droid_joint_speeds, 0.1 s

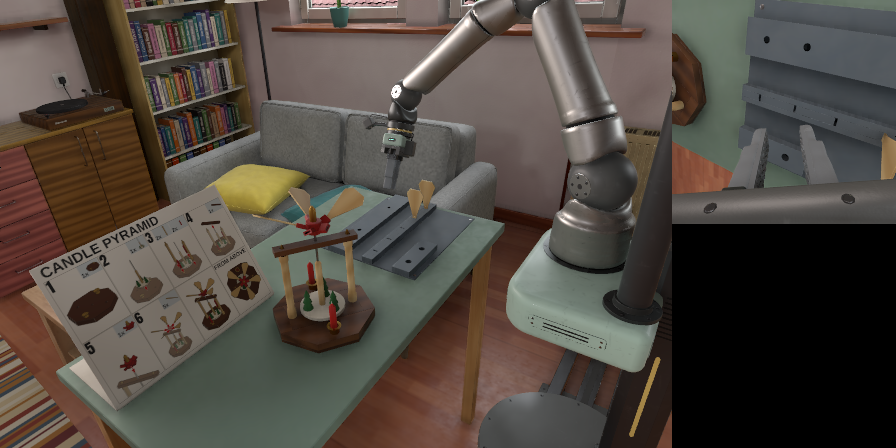R joints 30 26 28 110 17 51 -31, 501 30 149, -4 42 -90, 26 -87 -42, 28. Torso joints 479. Base. Camera -89 950 642, 57 -67 -48, -79 -61 -7

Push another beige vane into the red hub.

[-0.34, -0.26, -0.56, 0.33, -0.64, -0.50, 0.84, 0.75, 0.000, 0.000, 0.000, 0.00]
